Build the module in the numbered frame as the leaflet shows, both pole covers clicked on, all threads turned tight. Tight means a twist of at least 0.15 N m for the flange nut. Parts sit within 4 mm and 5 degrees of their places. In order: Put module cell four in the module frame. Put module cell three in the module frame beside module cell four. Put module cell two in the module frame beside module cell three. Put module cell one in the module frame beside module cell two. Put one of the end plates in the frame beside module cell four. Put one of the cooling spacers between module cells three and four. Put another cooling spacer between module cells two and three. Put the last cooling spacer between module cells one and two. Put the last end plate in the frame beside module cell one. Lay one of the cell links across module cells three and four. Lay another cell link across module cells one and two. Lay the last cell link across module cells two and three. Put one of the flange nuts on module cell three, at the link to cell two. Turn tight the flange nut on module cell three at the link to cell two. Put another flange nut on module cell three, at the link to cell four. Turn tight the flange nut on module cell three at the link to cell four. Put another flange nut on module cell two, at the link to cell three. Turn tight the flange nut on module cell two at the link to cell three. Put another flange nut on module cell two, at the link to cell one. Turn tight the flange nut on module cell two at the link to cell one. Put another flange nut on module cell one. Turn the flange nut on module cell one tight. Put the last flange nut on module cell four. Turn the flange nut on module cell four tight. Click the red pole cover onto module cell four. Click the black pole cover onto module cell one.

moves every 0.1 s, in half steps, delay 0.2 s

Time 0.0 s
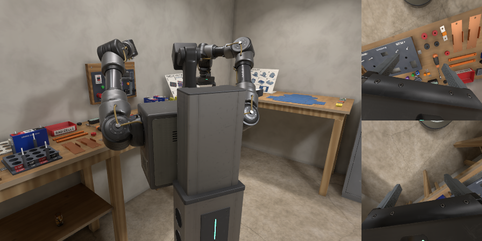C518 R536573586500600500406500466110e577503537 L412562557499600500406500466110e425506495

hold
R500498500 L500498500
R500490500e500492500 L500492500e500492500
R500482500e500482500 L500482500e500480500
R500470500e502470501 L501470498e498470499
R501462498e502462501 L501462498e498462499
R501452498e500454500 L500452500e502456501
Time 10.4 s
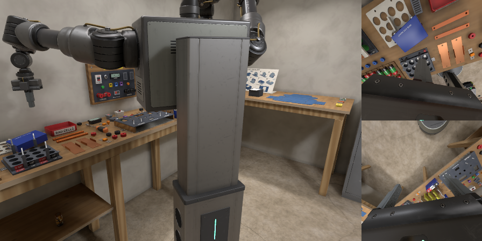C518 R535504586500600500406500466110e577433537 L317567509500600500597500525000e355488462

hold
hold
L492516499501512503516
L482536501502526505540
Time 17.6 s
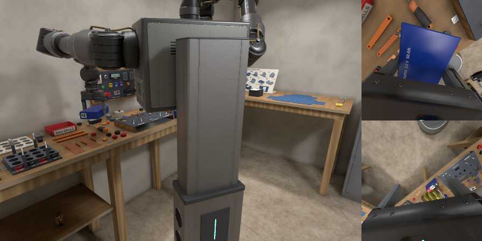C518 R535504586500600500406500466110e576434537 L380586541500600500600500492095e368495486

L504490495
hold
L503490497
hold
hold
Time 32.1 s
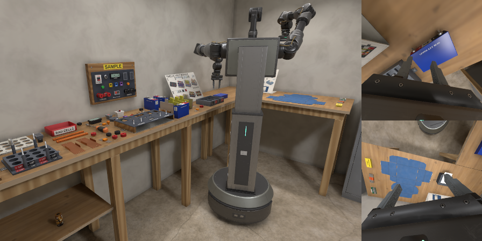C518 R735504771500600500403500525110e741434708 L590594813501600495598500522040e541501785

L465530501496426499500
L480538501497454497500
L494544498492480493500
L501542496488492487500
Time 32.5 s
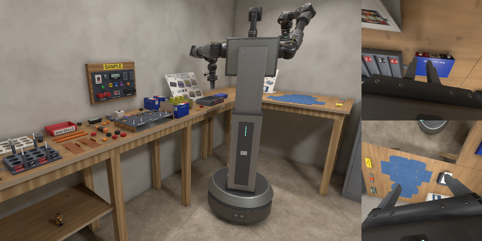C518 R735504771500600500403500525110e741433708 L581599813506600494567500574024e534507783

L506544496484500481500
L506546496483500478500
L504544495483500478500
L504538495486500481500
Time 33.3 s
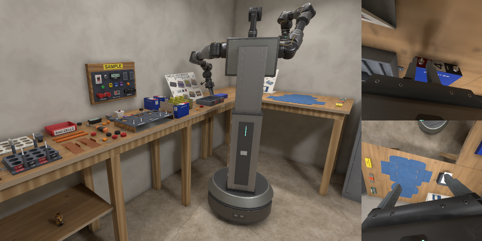C518 R735504771500600500403500525110e741433708 L583614812526594478565500576024e535519782

L500514500
L500506500500500500476
hold
hold
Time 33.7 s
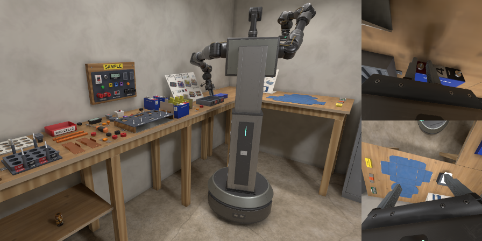C518 R735504771500600500403500525110e741433708 L583618812526594478565500576024e536521782

hold
hold
hold
hold
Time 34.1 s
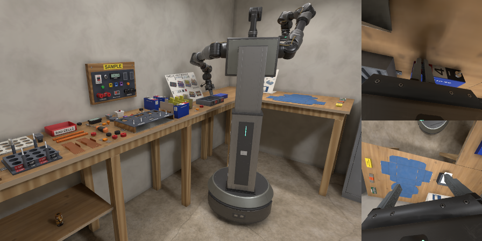C518 R735504771500600500403500525110e741433708 L583618812526594478565500576005e536521782

hold
L503482497504500506500
L507466494510500513500
L512450492515500517500
L516446487515500517500e493456506
L520444482515500517500
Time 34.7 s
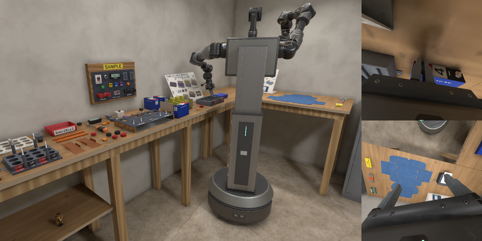C518 R735504772500600500403500525110e741433708 L583615812520596482565500576005e534518782

L523448481515500517500
L525452480515502517500
L528458479515502517500
L532462474515500517500e535466514
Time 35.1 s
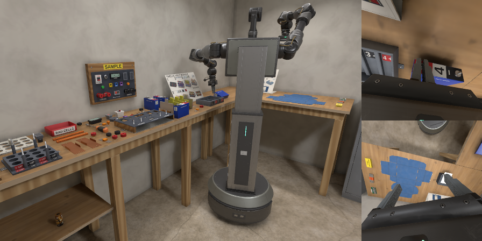C518 R735504771500600500403500525110e741434708 L587605808509599493564500576005e535510783

Re501500498 L533466472515500517500e549460517
Re501500498 L535470471515500517500e564454519
Re501500498 L536474469514500519500e574452519
L539480468514500519500e586452517
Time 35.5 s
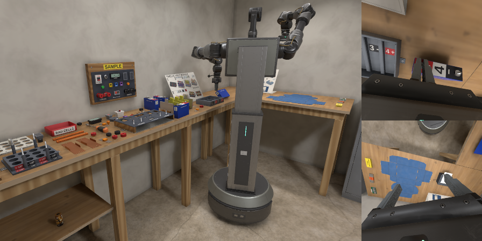C518 R735504772500600500403500525110e741434708 L592598804497600503565500576005e544503786

L539484466514500519500e594456514
L539488466515500517500e602462508
L539492466515500517500e609466503
L536496469513500516500e607480497
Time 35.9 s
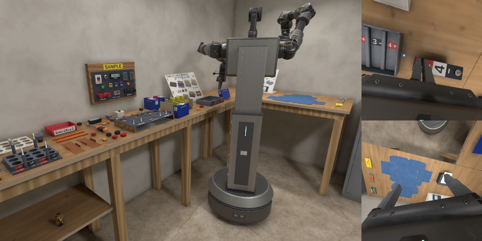C518 R735504771500600500403500525110e741434708 L599595798485598513565500576005e562495789

L533500472511500515500e597486494
L520500482e565492494
L509498493503500503500
hold
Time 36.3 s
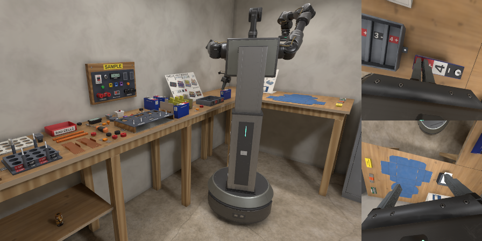C518 R735504771500600500403500525110e740434708 L606595792474594522565500576005e580492788

hold
hold
hold
L501498498
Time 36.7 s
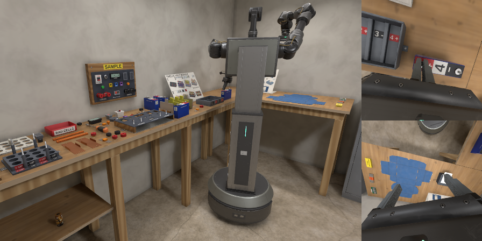C518 R735504772500600500403500525110e741433708 L607595792474594522565500576005e580491788

L500500500500500500515
hold
hold
hold
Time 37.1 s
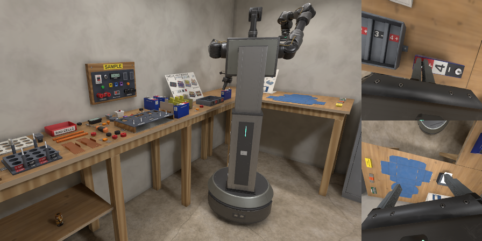C518 R735504771500600500403500525110e741433708 L607595792474594522565500576006e580492788

hold
hold
L499492497
L499476497e504476495
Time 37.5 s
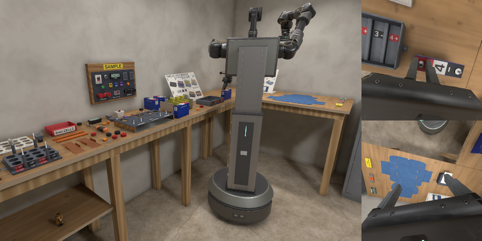C518 R735504771500600500403500525110e741433708 L607595792474594522565500576020e580492788

L500462500e506450491
L500454500e504442489
L500454500e502452490
L500456500
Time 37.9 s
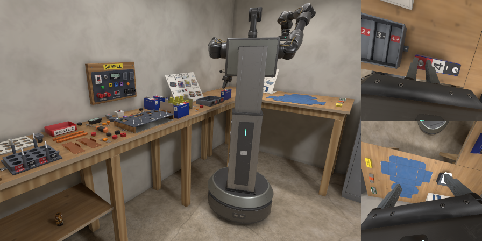C518 R735504771500600500403500525110e741434708 L607589792474594522565500576020e580484787

L500466500
hold
hold
L499500502
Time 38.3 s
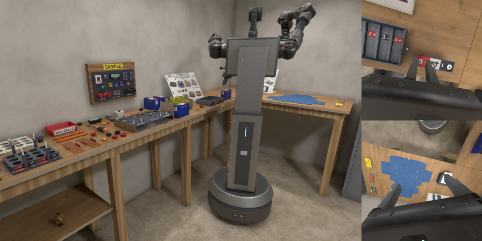C518 R735504771500600500403500525110e741433708 L607582792474594522565500576020e579479786

hold
L502500501500504500505
L505498504497520497500
L511498511493542495509
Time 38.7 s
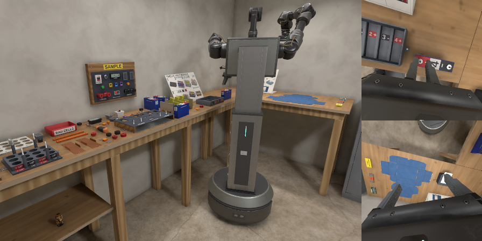C518 R735504771500600500403500525110e741433708 L607583792474594522565500576025e579479786

L517496517487568490500
L522496522483588489509e431492500
L523494522478600489500e430492498
L523494522477606493510e443494497
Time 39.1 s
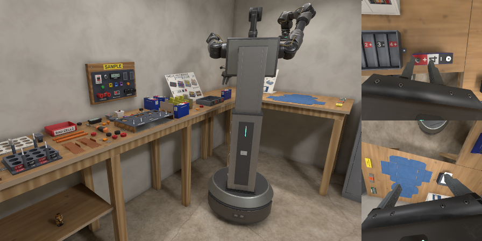C518 R735504771500600500403500525110e741434708 L610582795488597522589501545043e571478786

L524494520475606499500
L522494520476606501508
L520502519479604504500
L517510517481594505500e519520506
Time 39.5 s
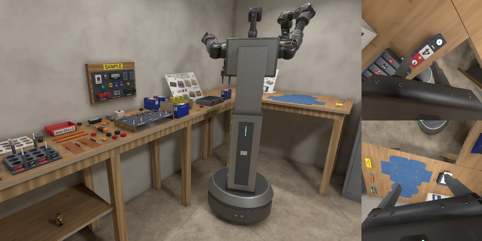C518 R735504771500600500403500525110e741434708 L614581799502600508595501470061e563477786

L511530511487564506500e524534510
L505542504494532504500
L500534500
L498516499500504500500
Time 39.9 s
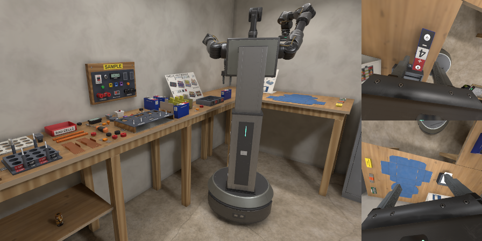C518 R735504771500600500403500525110e741434708 L616586801500600500578500437061e567482787

hold
hold
hold
hold
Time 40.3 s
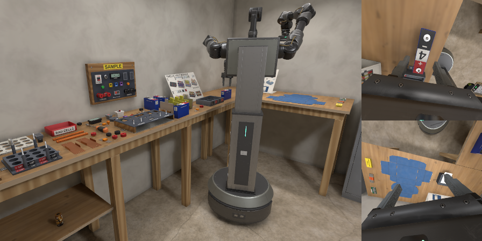C518 R735504771500600500403500525110e741434708 L616588801500600500577500436061e567483787

L502522501
L503544499
L503562499
L503560499e508554507
L500556500e500558506
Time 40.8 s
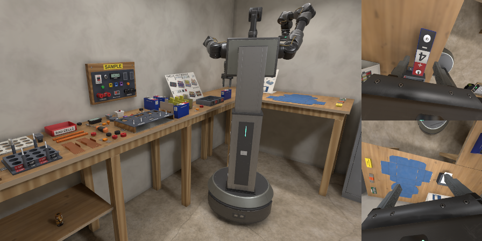C518 R735504771500600500403500525110e741434708 L617594801500600500577500436061e569488788

L498548499
L500530500
hold
hold
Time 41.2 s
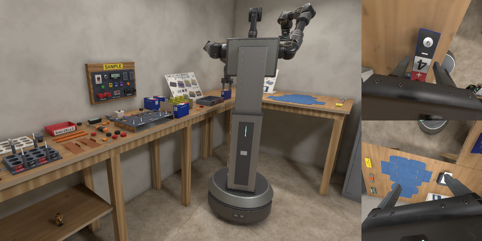C518 R735504771500600500403500525110e740434708 L617603801500600500577500436061e569497789

L500498500500498500460
L500500500500498500460
L500500500500500500460
L498500499500500500460
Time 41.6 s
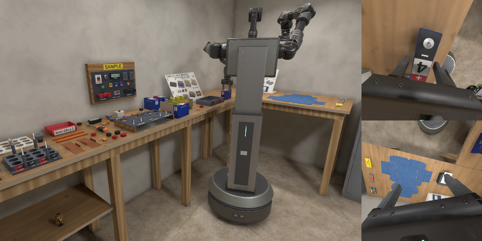C518 R735504771500600500403500525110e740434708 L617604801500600500577500436053e569497789

L500500500500500500490
L500500500500500500490
L500500500500500500490
hold
hold
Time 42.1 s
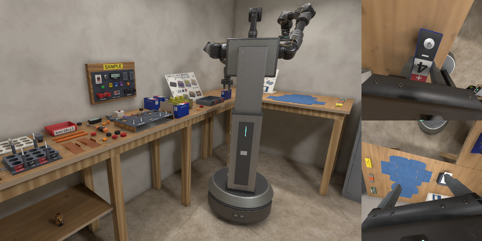C518 R735504771500600500403500525110e740434708 L617604801500600500577500436040e569497789

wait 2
L500474500
L500444500
L502400501
L498370495500496500500
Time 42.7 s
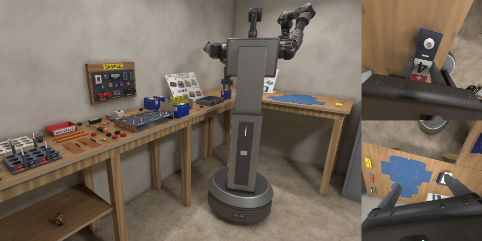C518 R735504772500600500403500525110e740434708 L616601801500600500577500436040e568495789

L478380478503470499500
L454408458502440501500
L429452441500410500500e415476486
L418476435500396500500e409494485
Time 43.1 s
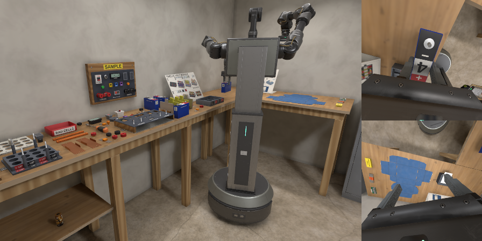C518 R735504771500600500403500525110e740434708 L613581798500600500587500451040e560482787

L413492433500388500500e408506483
L414494429500388500500e414506479
L419492429500390500500e420502474
L422494430500394500500e425502472
